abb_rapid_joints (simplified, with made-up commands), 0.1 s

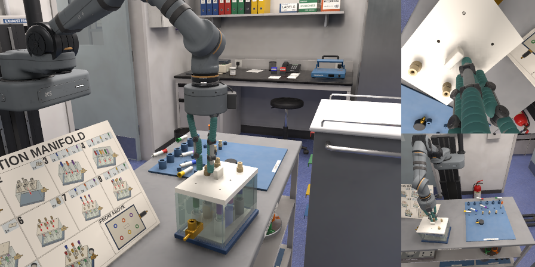R joints 12 -12 53 81 -15 53 -4, 655 -28 165, 0 -1 -100, -15 -99 1, 20. Torso joints 939. Base. Camera 967 -756 509, -39 87 -31, 92 40 -3
MoveAbsJ [11.6,-12.3,53.3,81.5,-14.5,52.7,-3.9], v10, fine, tool0;
g_MoveTo 20.3;
Set_torso [939.1];
Set_base [0.0,0.0,0.0];

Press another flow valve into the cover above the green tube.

MoveAbsJ [10.6,-13.0,49.0,83.3,-15.4,55.5,-3.1], v200, fine, tool0;
g_MoveTo 30.3;
